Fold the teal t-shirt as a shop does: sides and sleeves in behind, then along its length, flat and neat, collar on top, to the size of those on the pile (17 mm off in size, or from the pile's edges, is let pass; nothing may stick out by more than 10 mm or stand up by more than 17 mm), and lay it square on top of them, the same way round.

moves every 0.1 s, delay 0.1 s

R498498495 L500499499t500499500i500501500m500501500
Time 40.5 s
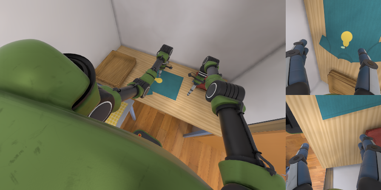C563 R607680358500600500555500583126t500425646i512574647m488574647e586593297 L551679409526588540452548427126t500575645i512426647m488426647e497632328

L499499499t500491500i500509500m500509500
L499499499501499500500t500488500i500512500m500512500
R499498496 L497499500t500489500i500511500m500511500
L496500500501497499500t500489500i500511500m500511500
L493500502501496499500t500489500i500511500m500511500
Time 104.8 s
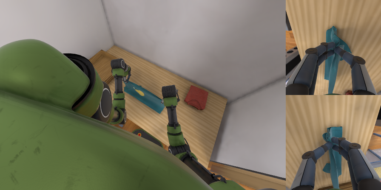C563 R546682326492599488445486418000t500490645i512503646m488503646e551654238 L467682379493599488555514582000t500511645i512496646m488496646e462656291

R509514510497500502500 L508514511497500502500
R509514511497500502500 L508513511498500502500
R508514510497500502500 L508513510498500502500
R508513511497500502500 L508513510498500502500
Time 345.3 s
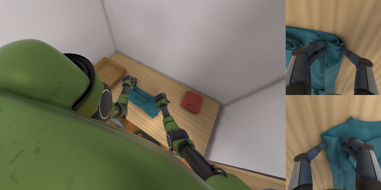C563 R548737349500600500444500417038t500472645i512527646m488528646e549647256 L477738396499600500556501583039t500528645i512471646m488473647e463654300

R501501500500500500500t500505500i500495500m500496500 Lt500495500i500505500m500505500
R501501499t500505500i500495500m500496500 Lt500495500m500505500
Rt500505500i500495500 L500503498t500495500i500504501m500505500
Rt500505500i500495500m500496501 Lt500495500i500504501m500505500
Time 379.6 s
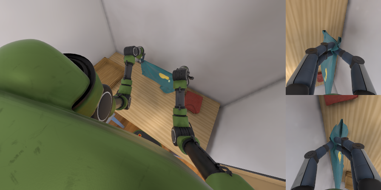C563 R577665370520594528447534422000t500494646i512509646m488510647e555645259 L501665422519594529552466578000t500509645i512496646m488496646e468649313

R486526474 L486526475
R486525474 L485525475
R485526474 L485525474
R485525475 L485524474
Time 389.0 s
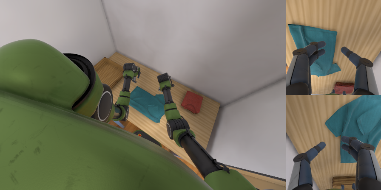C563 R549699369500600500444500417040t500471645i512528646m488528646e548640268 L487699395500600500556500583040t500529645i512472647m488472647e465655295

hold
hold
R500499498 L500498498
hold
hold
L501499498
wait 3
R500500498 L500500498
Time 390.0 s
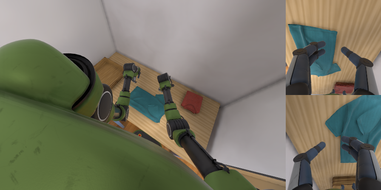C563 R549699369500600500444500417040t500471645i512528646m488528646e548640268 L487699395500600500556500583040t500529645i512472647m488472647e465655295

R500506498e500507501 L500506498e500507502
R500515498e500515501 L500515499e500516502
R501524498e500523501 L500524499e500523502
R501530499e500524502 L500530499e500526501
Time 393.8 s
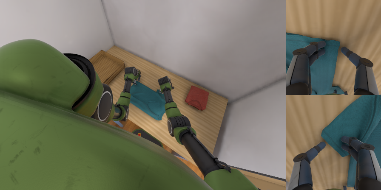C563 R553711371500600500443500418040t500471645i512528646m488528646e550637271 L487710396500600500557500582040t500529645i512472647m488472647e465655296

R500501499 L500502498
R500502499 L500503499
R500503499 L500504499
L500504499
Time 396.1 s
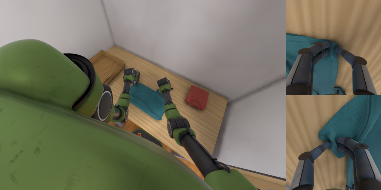C563 R551712369500600500443500418016t500483645i512515646m488516646e549639270 L486712394500600500557500582014t500515645i512484646m488484646e465655294

R498503495t500504501i500496501m500496501 L498503495t500495500i500503501m500504501
R498503495t500504500i500496500m500496500 Lt500495500i500503501m500503501
Rt500505500i500496501m500496501 L499502496t500495500i500503501m500503501
R499503496t500506500i500496501m500496501 L499503497t500494500i500504501m500504501
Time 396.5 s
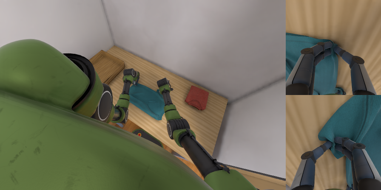C563 R551712368500600500443500418006t500487646i512510646m488511646e549640269 L485712393500600500557500582005t500510646i512489646m488488646e465655293

R500502497t500505500m500496501 Lt500493499i500504500m500504500
Rt500506500i500496500m500496500 Lt500498499i500505500m500505500
Rt500506499i500495500m500495500 Li500506500m500506500
Rt500507499i500495500m500495500 Lt500495498i500501499m500502499
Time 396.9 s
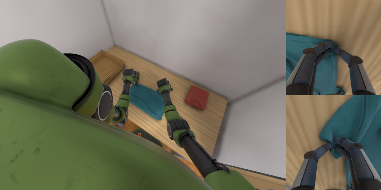C563 R550711368500600500443500418000t500492646i512507647m488507647e549640269 L485711393500600500557499582002t500510647i512491647m488490647e464656293

Rt500502499i500494500m500499500 L500503498t500486494i500507497m500507497
Rt500511495i500493497m500492497 Lt500477488i500513493m500513493
Rt500520489i500486493m500485493 Lt500472484i500518491m500518491
Rt500527484i500481489m500480489
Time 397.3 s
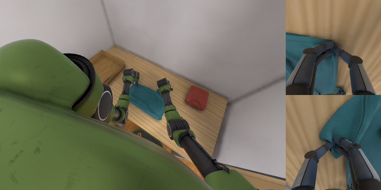C563 R550711368500600500443500418000t500492647i512505647m488506647e549640268 L485712393500600500557500582000t500507646i512492646m488492646e464656292

Ri500481490m500481490 Lt500476486
Lt500476486
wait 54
R500502498
hold
R500500498 L500501499
R500498497 L500500499
R499495497 L500499498
R498490496 L500497498
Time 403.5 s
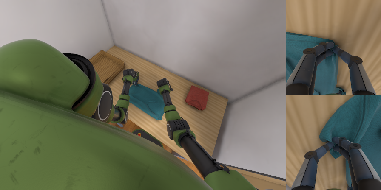C563 R550711367500600500443500418000t500493646i512504646m488504646e549640268 L485712392500600500557500582000t500506646i512493645m488492646e464656292

R498485495 L499494497
R497481493500499501500 L498492497
R496478492 L498490496
R494476490 L498490495
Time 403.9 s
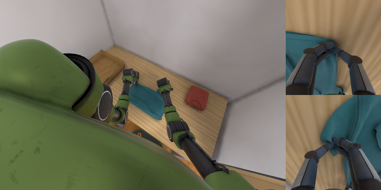C563 R549707365500600500444500417000t500493646i512504646m488504646e549642265 L484710392500600500557500582000t500506645i512493645m488492646e464656291

R493477488 L498490495500499501500
R491477486 L497491494
R490479484 L497492493
R489480482 L496492493
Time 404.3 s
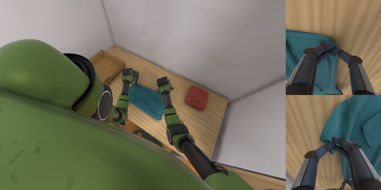C563 R546698361499600500444500417000t500493646i512504646m488504646e548645260 L483707390500600500556500583000t500506645i512494645m488492646e464656289

R488481481 L496493493
R488484479 L496493493
R487487478 L496495492
R486490477 L495496492
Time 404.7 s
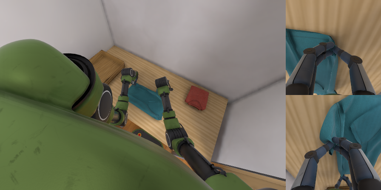C563 R543693356499600500444500417000t500493646i512504646m488504646e547647256 L482705388500600500556500583000t500506645i512494645m488492646e464656288

R485492477 L495497491
R485494476 L495497491
R485496476 L495498491
R486500476 L495499492
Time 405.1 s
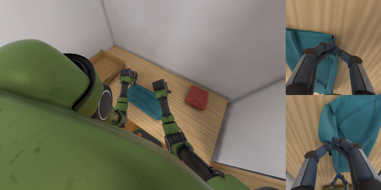C563 R538690348499600500444500417000t500493646i512505646m488504646e546649250 L480704386500600500556500583000t500506645i512494645m488492646e463657285

R486504477 L496501492
R486508477 L496501492
R486510477 L496502492
R486511478 L496503492
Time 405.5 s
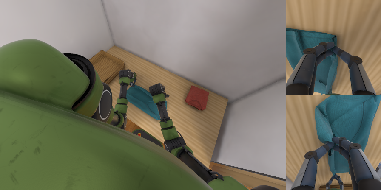C563 R532691340499600500444500417000t500493646i512505646m488504646e546652243 L479704383500600500556500583000t500506645i512494645m488492646e463657282

R487513479 L496504492
R488516480 L496504492
R489518482 L496505493
R490519484 L497505494
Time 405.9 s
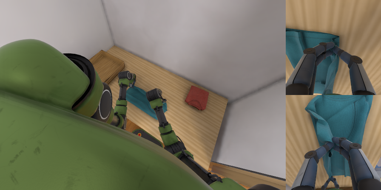C563 R527696333500600500444500417000t500493646i512505646m488504646e546654237 L477706381500600500556500583000t500506645i512493645m488492646e463657280

R492520486 L497506495
R493518488 L498505496
R494516490 L498504496
R495512492 L499503496
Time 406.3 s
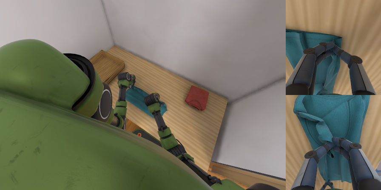C563 R525702329500600500444500417000t500493646i512505646m488504646e546655234 L476708380500600500556500583000t500506645i512493645m488492646e463657279

R497509493 L499502497
R498505496
R499503497
L500500499
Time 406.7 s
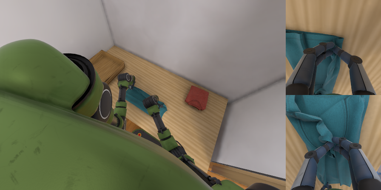C563 R523706327499600500444500417000t500493646i512505646m488504646e547655233 L476709379500600500556500583000t500506645i512493645m488492646e462657278

hold
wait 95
R500500498 L500499498
R499501496 L499499497500501500500
R498501495 L499499496
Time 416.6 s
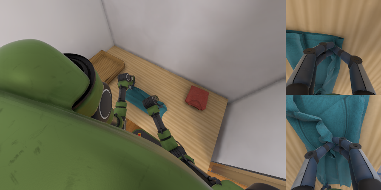C563 R523707327499600500444500417000t500494646i512505646m488504646e547655233 L476709379500600500556500583000t500506645i512493645m488492646e462657278

R498501495 L499499496
R498501495500501499500 L499499496
R498502495 L499500497
hold
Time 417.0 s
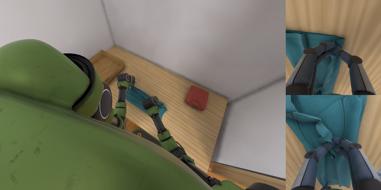C563 R522707325500600500444500417000t500494646i512505646m488504646e547655232 L475709378500600500557500582000t500506645i512493645m488492646e462657277

hold
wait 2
L500499498500500499500
hold
hold
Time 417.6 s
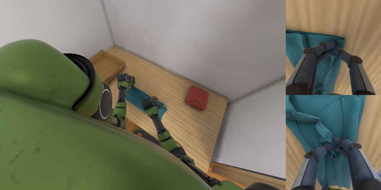C563 R522708325500600500443500418000t500494646i512505646m488504646e547655232 L475709378500600500557500582000t500506645i512493645m488492646e462657277

hold
L500499499
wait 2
R500499498 L500499498500500501500
R499499497499500501500t500518490i500489494m500489494 L499499498499500501500t500484490i500509495m500511494
R498499495498500502500t500498497i500506499m500506499 L498499496498500502500t500503497i500494499m500495499
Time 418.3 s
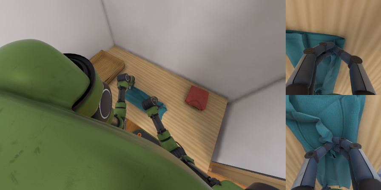C563 R522708325500600500443500418000t500494646i512505646m488504646e547655231 L475709378500600500557500582000t500506645i512493645m488492646e462657277

R497499494496500503500t500484499i500515500m500516500 L497498494497500502500t500519500i500481501m500483501
R497498493495500504500t500479500i500520500m500523501 L496498493496500503500t500523501i500479502m500480501
R497498492495500504500t500479501i500520501m500520501 L496498493496500503500t500520502i500482502m500483501
R497498492495500504500t500489501i500512501m500511501 L496498493496500503500t500509500i500492500m500492500
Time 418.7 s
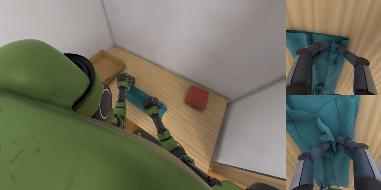C563 R521707323497600495444494418026t500478645i512520646m488521646e547655232 L474709376497600496557505582031t500524645i512476646m488476647e462657277

R496498492495499503500t500496500m500504500 L496498493496500502500i500498500m500498500
R496498492495500503500 L496498493496500503500
R496498492495500504500 L496498493496500503500
R497498492495500504500 L496498493496500503500
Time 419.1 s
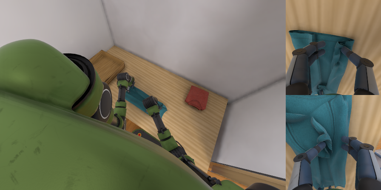C563 R519707320493599489444487418040t500471645i512528647m488528647e547655232 L472708374494599491556511582041t500529645i512472646m488472647e462657278

R497499492494500504500 L496498493496500503500
R496499492494500504500 L496498492496500503500
R496499492495500503500 L496498492496500503500
R496498492495500503500 L496498492496500503500
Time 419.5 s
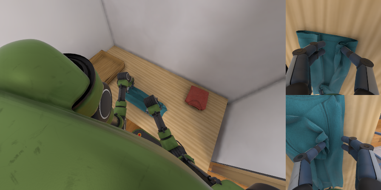C563 R518707318488598482445478419040t500471645i512528647m488528647e547655233 L470708371491599486556517581040t500529645i512472646m488472647e462657279

R497498492495500503500 L496498493496500503500
R497498492495500504500 L496498493496500503500
R497499493495499504500 L497499493496500502500
R497499494496499503500 L497499494496500502500
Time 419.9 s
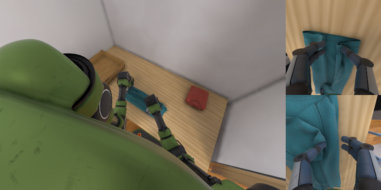C563 R516706315484596477446472421040t500471645i512528647m488528647e547655234 L469708369487597481555523580040t500529645i512472646m488472647e463657279

R498499495497500502500
R499497497 L499497497
R500495498501500499500 L499494497501500499500
R500488498504500497500 L499487496503500498500
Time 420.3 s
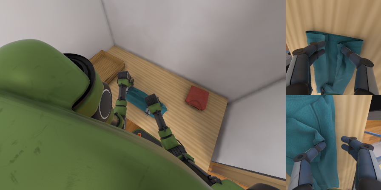C563 R515706314482595473447468422040t500471645i512528647m488528647e547655234 L468707368486597478555526580041t500529645i512472646m488472647e463657280

R499482496507500496500 L498481496506499497500
R500477497508500495500 L498477495507500496500
R501476499508500495500 L498476496507500495500
R504476502508500494500 L499477497506500495500
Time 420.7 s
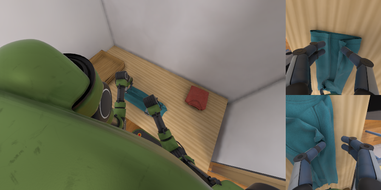C563 R516700314487597481446477419040t500471645i512528647m488528647e547655232 L468701367490598485555518581040t500529645i512472646m488472647e462657276

R506477504508500494500 L500478499506500496500
R507477505508500494500 L500478500506500496500
R507476506509500495500 L500478499507500496500
R507477506509500495500 L500478499507500496500
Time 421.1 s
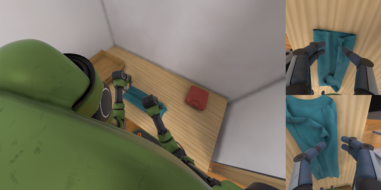C563 R518691316494599492444490418040t500471645i512528647m488528647e547655230 L467693367496600493556508582040t500529645i512472646m488472647e462657273

R506478505508500495500 L501479499506500496500
R505483504506500496500 L501484499504500497500
R503489502504500497500 L501490499503500498500
R502495501
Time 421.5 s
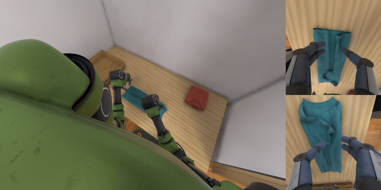C563 R520685318499600499444499417040t500471645i512528647m488528647e547655230 L468687368500600499556501583040t500529645i512472646m488472647e463657271

hold
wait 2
R501500499
R502502501 L500501499
R505506504 L500505499
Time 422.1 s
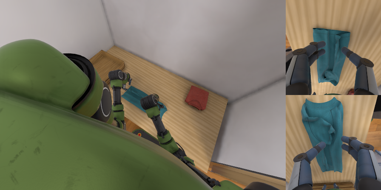C563 R520684319500600500444500417040t500471645i512528647m488528647e547655230 L468687368500600500556500583040t500529645i512472646m488472647e463657271

R507510508 L500510498
R510514511 L500513498
R511515513 L500515498
R512517514 L500516499
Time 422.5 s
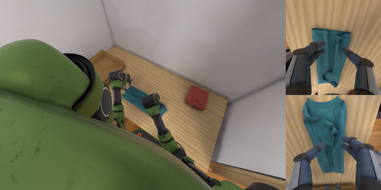C563 R522687321500600500444500417040t500471645i512528647m488528647e547655231 L468690367500600500556500583040t500529645i512472646m488472647e463657270

R512517515 L500517498
R512517515 L500517498
R512517514 L500517498
R511518512 L501518499
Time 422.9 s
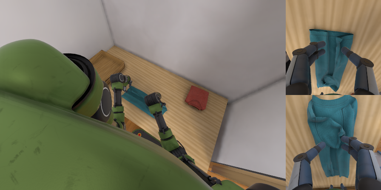C563 R526693327500600500444500417040t500471645i512528647m488528647e547655233 L468696367500600500556500583040t500529645i512472646m488472647e463657268

R509520510 L501519499
R506522507 L501521499
R504524504 L500521498
R503523501 L500521498
